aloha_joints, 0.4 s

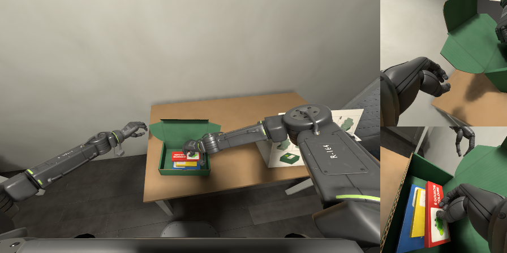R joints 84 25 -126 100 29 -20 62, 460 11 63, 4 8 -100, 50 86 9, 9, tips 13 29 104, 17 50 106, 3 50 106, -10 51 102, -23 52 92. L joints 31 63 -56 94 -11 13 72, 551 243 141, 47 -40 -79, -60 51 -61, 9, tips 13 -31 102, 18 -52 104, 3 -53 104, -11 -52 102, -23 -54 92. Torso joints 776. Base. Head 0 49. Camera 129 1 664, 66 0 -75, 0 -100 0
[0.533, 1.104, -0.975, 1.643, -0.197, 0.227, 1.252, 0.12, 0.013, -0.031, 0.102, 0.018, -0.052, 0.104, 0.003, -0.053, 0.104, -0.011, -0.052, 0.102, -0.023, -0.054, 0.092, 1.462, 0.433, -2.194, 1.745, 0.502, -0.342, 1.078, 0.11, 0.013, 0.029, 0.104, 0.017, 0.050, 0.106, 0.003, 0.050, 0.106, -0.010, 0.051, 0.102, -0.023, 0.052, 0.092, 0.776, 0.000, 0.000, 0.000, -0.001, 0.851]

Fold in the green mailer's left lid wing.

[0.592, 0.995, -1.049, 1.628, -0.233, 0.126, 1.252, 0.00, 0.014, -0.043, 0.099, 0.017, -0.044, 0.103, 0.003, -0.047, 0.103, -0.011, -0.051, 0.102, -0.023, -0.053, 0.092, 1.431, 0.435, -2.183, 1.724, 0.479, -0.338, 1.077, 0.22, 0.012, 0.020, 0.106, 0.017, 0.051, 0.106, 0.003, 0.050, 0.106, -0.010, 0.051, 0.102, -0.023, 0.052, 0.092, 0.775, 0.000, 0.000, 0.000, -0.001, 0.851]
